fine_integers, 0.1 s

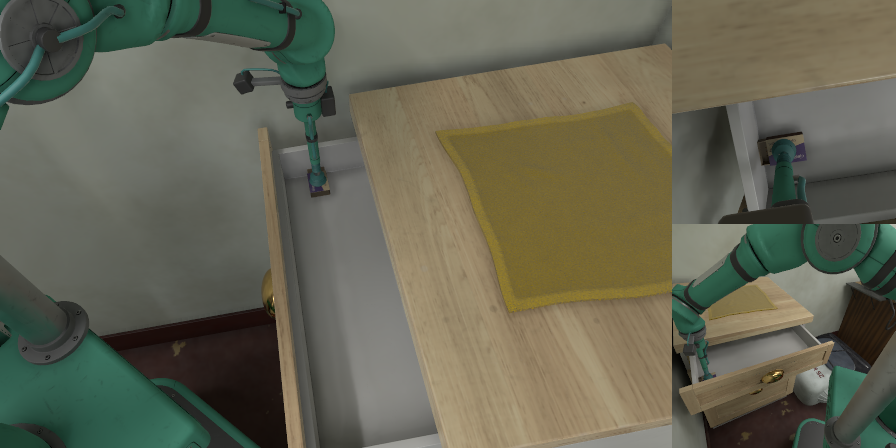R 20 631 743, 0 0 -100, 71 -70 0, 0. Camera 442 183 1424, -40 45 -80, 81 58 -7
1969,63137,74290,28934,12140,6,0

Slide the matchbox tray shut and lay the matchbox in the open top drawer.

1179,63916,74291,28964,12163,-10,0
